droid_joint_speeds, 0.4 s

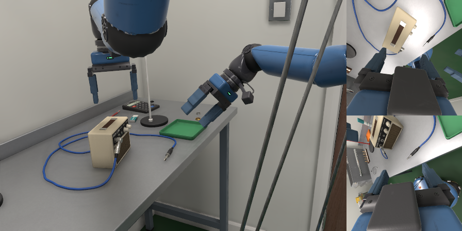R joints 14 -11 101 46 -75 -20, 446 -148 928, 41 61 -67, 14 -77 -62, 94. L joints -21 31 72 0 -103 -11, 580 24 998, 0 0 -100, -53 -85 0, 94. Torso joints 817. Base. Camera -123 407 1206, 73 -60 -33, -65 -76 -5

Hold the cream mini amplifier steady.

[-0.49, 0.18, -0.75, 0.97, 0.81, -0.59, 0.43, 0.09, 0.07, -0.30, 0.00, 0.23, -0.59, 0.00, 0.000, 0.000, 0.000, 0.000]
